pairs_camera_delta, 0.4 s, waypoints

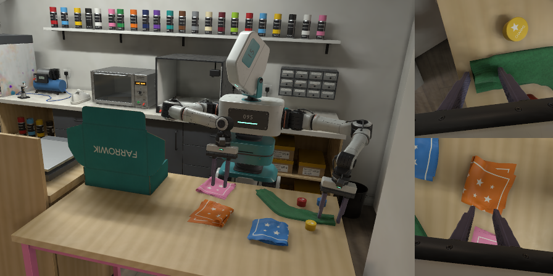R 50 196 1431, -9 99 11, -96 -12 24, 41. L 503 329 1384, -14 93 33, -95 -21 21, 64. Base. Camera 747, 4 -95 -32

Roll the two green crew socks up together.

L: position x=+0 y=+3 z=+1 rotation rx=-0.2 ry=+0.0 rz=-0.1 | base forward=+0 left=+0 turn_left=+0.0
